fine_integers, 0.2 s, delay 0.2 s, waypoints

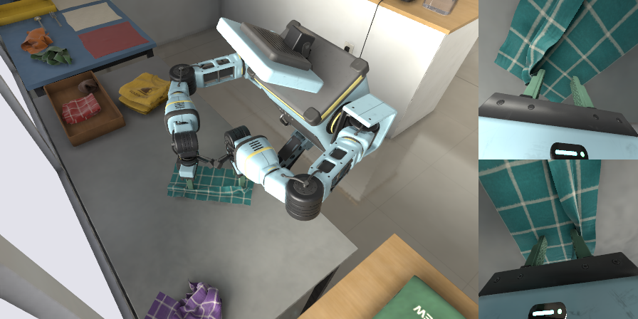R 549 -50 14, 2 0 -100, 65 76 1, 47. L 402 38 14, 1 3 -100, -24 -97 -3, 51. Base. Camera 809 620 954, -37 -53 -76, -82 58 0
54924,-5048,1391,10824,29319,99,4662,40165,3761,1441,-30909,3829,-31,5095,0,0,0

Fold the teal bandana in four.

55408,-4465,1284,10821,29291,182,5459,40390,4491,1356,-30906,3929,117,5986,1,21,0
